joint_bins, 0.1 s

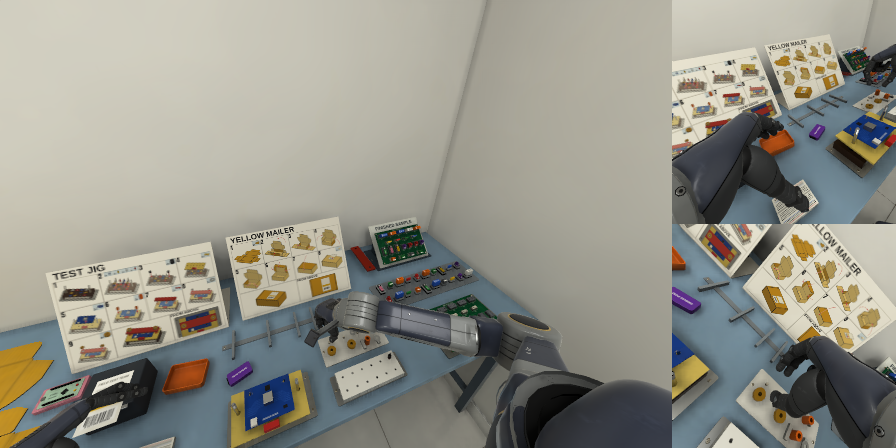R joints 55 61 -99 109 32 -65 49, 480 -140 121, 1 0 -100, 98 22 1, 29, tips 15 25 124, 24 68 125, 6 69 126, -10 41 66, -21 39 60. L joints 100 38 -76 95 90 -77 -27, 412 303 148, 0 -56 -83, -94 29 -19, 96, tips 15 12 123, 21 -106 124, 4 -106 125, -13 -107 122, -28 -104 102. Torso joints 651. Base. Camera 117 -30 715, 80 -30 -53, -35 -94 0

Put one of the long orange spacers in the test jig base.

143 134 124 124 145 143 106 76 128 128 128 128 128 128 128 128 128 128 128 128 128 128 128 128 128 128 128 128 128 128 255 128 128 128 128 128 128 128 128 128 128 128 128 128 128 128 128 128 128 128
